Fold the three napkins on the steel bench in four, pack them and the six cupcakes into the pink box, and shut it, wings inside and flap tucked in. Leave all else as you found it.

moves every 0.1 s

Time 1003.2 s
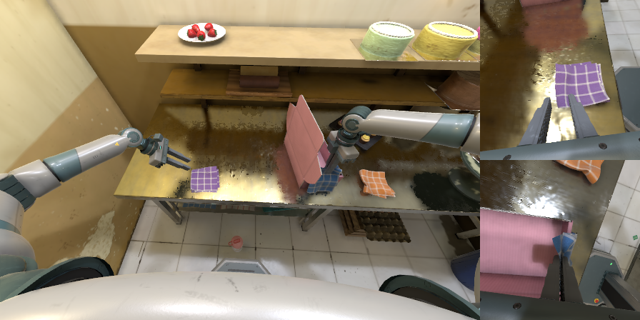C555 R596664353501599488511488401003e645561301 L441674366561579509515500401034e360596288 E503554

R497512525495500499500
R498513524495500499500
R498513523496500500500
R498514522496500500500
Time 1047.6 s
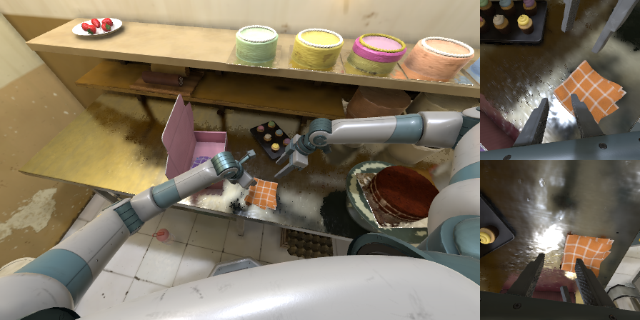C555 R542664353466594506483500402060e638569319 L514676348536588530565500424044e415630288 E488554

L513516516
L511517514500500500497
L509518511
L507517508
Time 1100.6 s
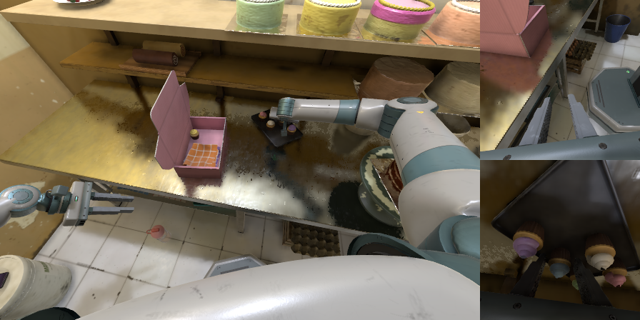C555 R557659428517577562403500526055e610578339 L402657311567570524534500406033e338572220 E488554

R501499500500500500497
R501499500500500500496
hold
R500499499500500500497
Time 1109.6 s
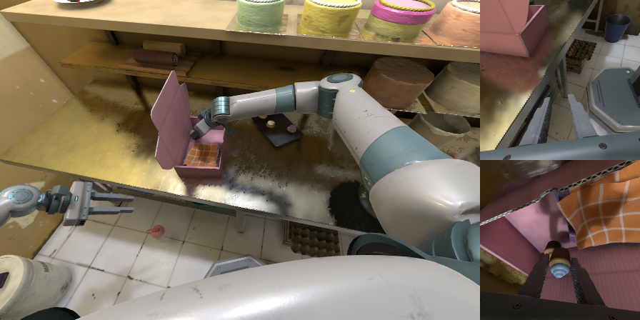C555 R451648393446577535445500416042e568571353 L403657310567570524534500406033e339572220 E488554

hold
hold
R501502500500503500500
R501505500500506500500
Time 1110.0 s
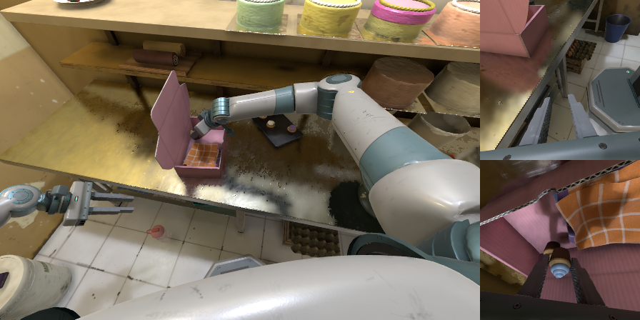C555 R451648393446577535445500417042e567572353 L403657310567570524534500406033e339572220 E488554

R501509499500509500500
R501511499500510500500
R502513499500510500500
R502512500500508500500
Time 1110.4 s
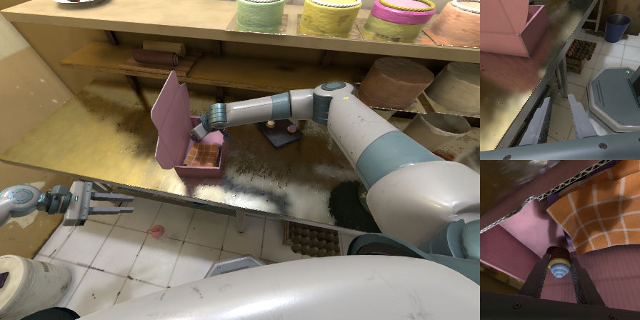C555 R451652393451577541436500423042e565577352 L403658310567570524534500406033e339572220 E488554

R501512499
R500511499
R500511498501501500500
R500511498
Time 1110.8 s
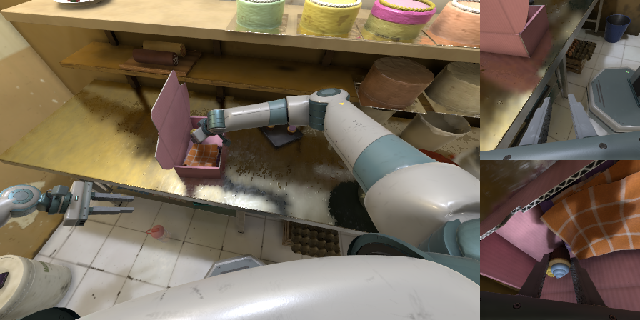C555 R451656393452577543433500426042e564580351 L403657310567570524534500406033e339572220 E488554

R500509498
R500506499
hold
hold
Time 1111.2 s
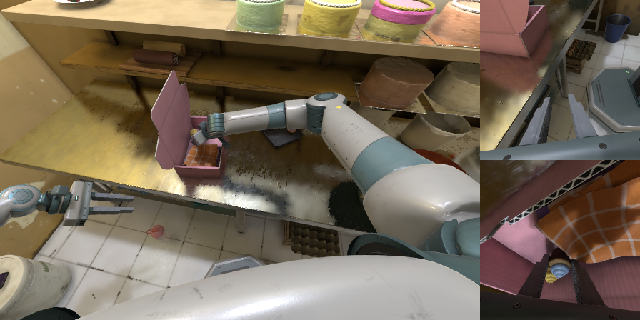C555 R450659393453577543433500426042e563583350 L403657310567570524534500406033e339572220 E488554

hold
hold
R501499499500500500510
hold
hold
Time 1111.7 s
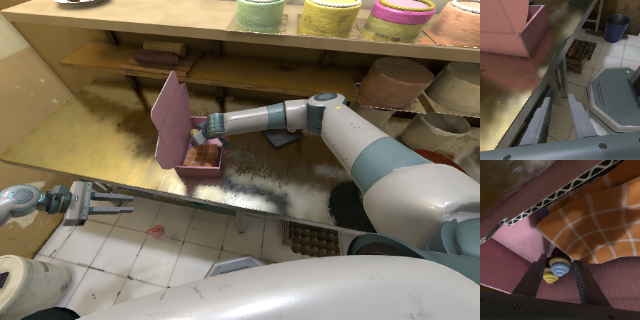C555 R450659392453577543433500426052e563583350 L403657311567570524534500406033e339572220 E488554

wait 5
R501497499
R501494499e498494502
R501488498
R502483498
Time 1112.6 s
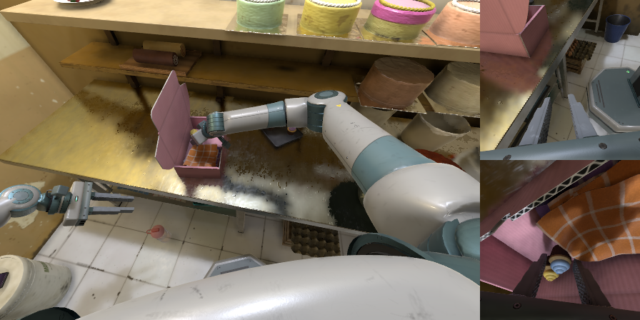C555 R450657392453577543433500426052e563581350 L403657310567570524534500406033e339572220 E488554

R502478498
R503476498
R506475498
R509474499
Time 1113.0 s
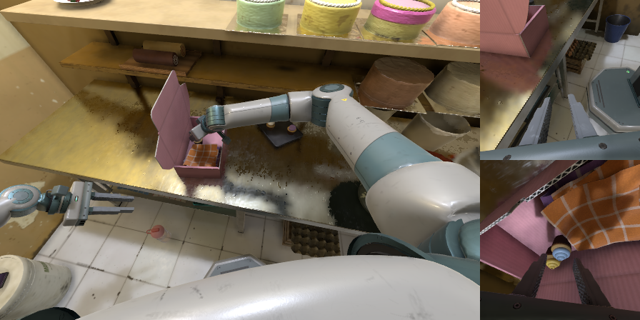C555 R451650392453577543433500426052e565577352 L403657311567570524534500406033e339572220 E488554

R515472501e514480504
R520472502e519479503
R522473503e519478503
R520478502
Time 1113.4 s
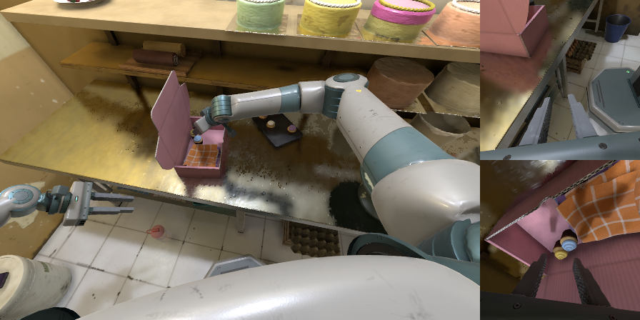C555 R457641393453577543433500426052e571571353 L403658311567570524534500406033e339572220 E488554

R515484502
hold
R504496500
R501498499
hold
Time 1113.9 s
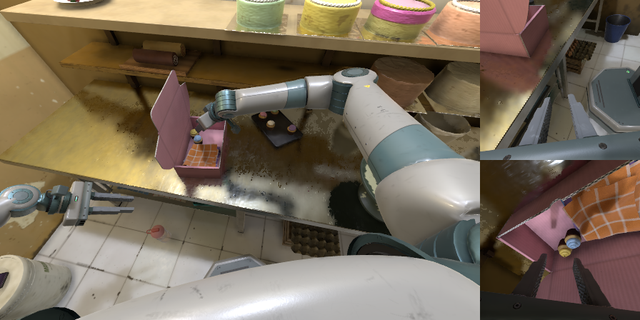C555 R460638393453577543433500426052e575567353 L403657311567570524534500406033e339572220 E488554

hold
R507498499500501501500
R514498500500502501500
R523497500501504501500
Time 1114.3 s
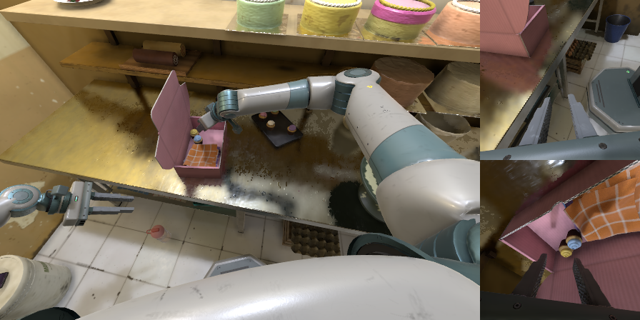C555 R462637393453577544432500427052e576568353 L403657311567570524534500406033e339572220 E488554

R528496501501505501500
R532495500502506501500
R535495501501506502500
R538496501502507502500e530501492
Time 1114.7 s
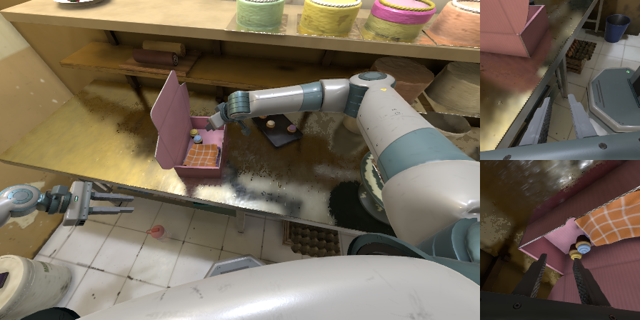C555 R473636394455575548427500432052e585569351 L403657311567570524534500406033e339572220 E488554

R540497502502508502500
R541497503502508501500
R543499504502509501500
R547499507502510501500
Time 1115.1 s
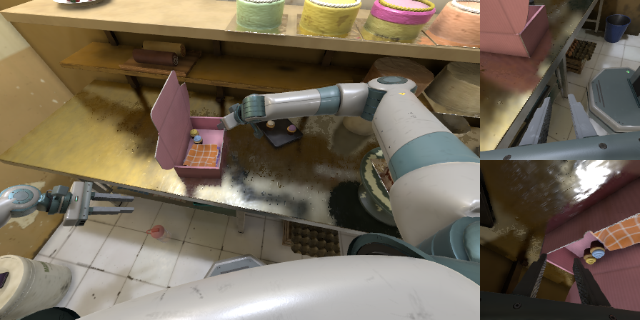C555 R486636396459573554421500439052e596570348 L403658311567570524534500406033e339572220 E488554

R552501508503512502500e533506485
R559502511503515502500e537507482
R564503514504516502500e538506480
R567503517504518502500e536507479
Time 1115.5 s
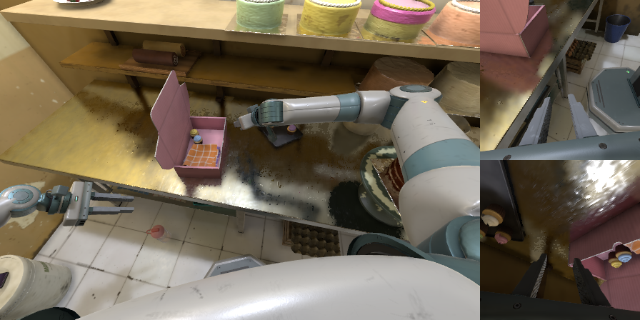C555 R506637400467570563412500453052e608572342 L403657311567570524534500406033e339572220 E488554

R568504519504518502500e533506479
R565505521504518501500e528506481
R562506522504518501500e523507483
R554506524504517501500e517506487
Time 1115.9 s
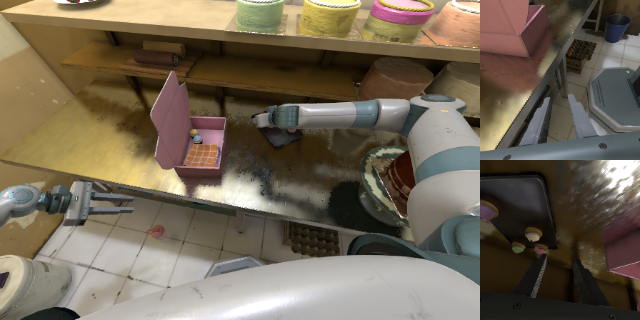C555 R527639408480567572404500473052e619574335 L402658311567570524534500406033e338572220 E488554

R547507524503515501503
R537507525503513500500
R528508525502511500500
R521509527502510500500
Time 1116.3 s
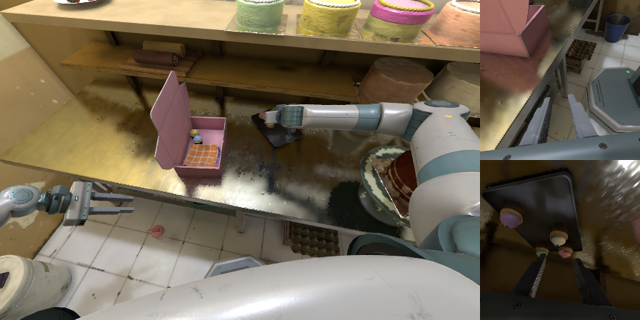C555 R539642416491565576401500487055e621576332 L402658311567570524534500406033e338572220 E488554

R518511529502509500500
R516513529502508500500
R516514529502508500500e486508507
R514514527502507500500e484508508
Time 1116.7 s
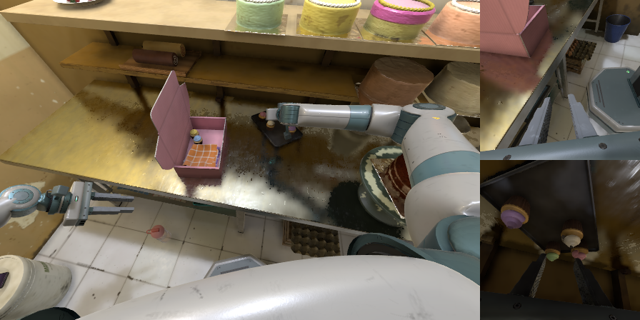C555 R544646426498563578400500497055e618579334 L402658311567570524534500406033e338572220 E488554

R512512525502506500500e485508507
R509511520501505500500e487507506
R507508515501504500500
R505504509
